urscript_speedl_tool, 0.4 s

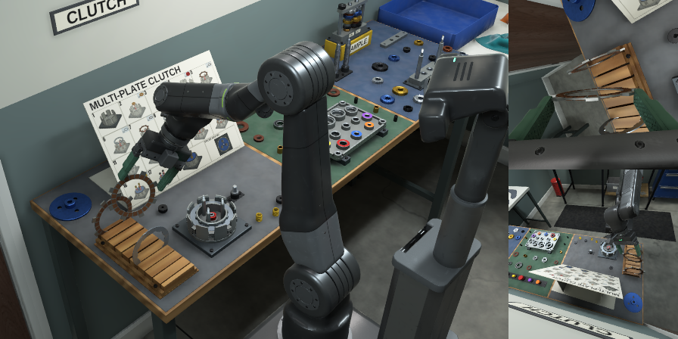R -239 904 1101, -56 81 -16, 74 58 35, 97. Base. Camera 1945, 1 62 79, 100 -2 0

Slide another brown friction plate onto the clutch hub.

speedl(in_tool([-0.015, 0.107, -0.085, 0.43, -0.21, 1.20]), a=5)
rq_move(70)
set_base([0.000, 0.000, 0.000])
